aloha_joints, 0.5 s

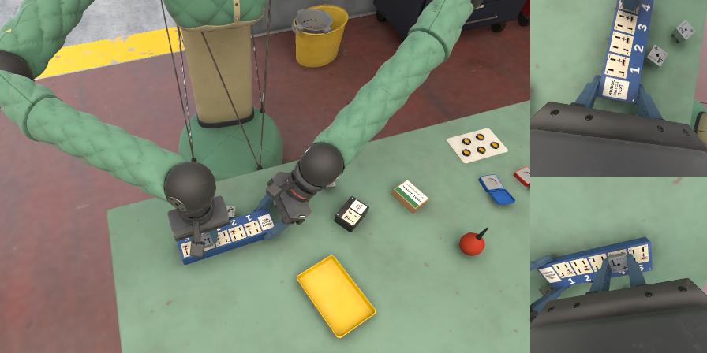R joints 81 33 -84 84 -98 90 -138, 897 -145 51, 0 0 -100, 14 -99 0, 28. L joints 95 31 -113 90 -63 38 -38, 866 -6 21, 8 -58 -81, -99 -15 0, 60. Torso joints 656. Camera 1298 -98 830, -56 12 -82, 20 98 0
[1.652, 0.536, -1.971, 1.564, -1.102, 0.664, -0.668, 0.54, 1.410, 0.575, -1.467, 1.461, -1.712, 1.568, -2.408, 0.26, 0.656]

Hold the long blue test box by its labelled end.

[1.650, 0.536, -1.966, 1.560, -1.096, 0.668, -0.674, 0.45, 1.392, 0.571, -1.475, 1.450, -1.724, 1.548, -2.414, 0.00, 0.656]
